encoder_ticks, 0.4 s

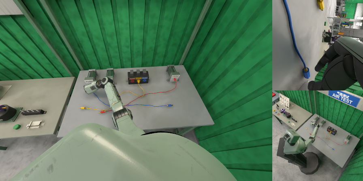R joints -68 35 55 59 -62 -142, 199 754 40, 8 82 -57, -100 10 -1, 15, tips 20 32 148, 21 80 150, 8 53 89, -13 48 79. Torso joints 670. Base. Head 43 54. Camera 83 50 790, 42 40 -81, 68 -73 0
1269,2451,2670,2715,1340,438,15,20,32,148,21,80,150,8,53,89,-13,48,79,670,0,0,2048,2539,2667

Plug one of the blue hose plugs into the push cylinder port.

1278,2478,2619,2739,1298,386,18,19,30,149,20,82,150,8,53,90,-13,48,80,670,0,0,2048,2539,2667
